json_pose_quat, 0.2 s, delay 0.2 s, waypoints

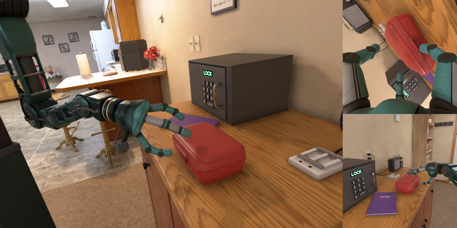R 120 -470 111, 42 -73 -53, 62 66 -42, 99, tips 0 -58 152, 50 29 152, -50 29 152. Camera -282 -674 338, 83 44 -36, 42 -90 -12
{"arm": {"position": [0.120, -0.470, 0.111], "rotation": [0.342, 0.227, 0.846, -0.341], "gripper": 0.099, "thumb": [0.000, -0.058, 0.152], "index": [0.050, 0.029, 0.152], "middle": [-0.050, 0.029, 0.152]}}

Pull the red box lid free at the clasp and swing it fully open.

{"arm": {"position": [0.128, -0.478, 0.094], "gripper": 0.100, "thumb": [0.000, -0.059, 0.153], "index": [0.051, 0.029, 0.152], "middle": [-0.051, 0.029, 0.152]}}
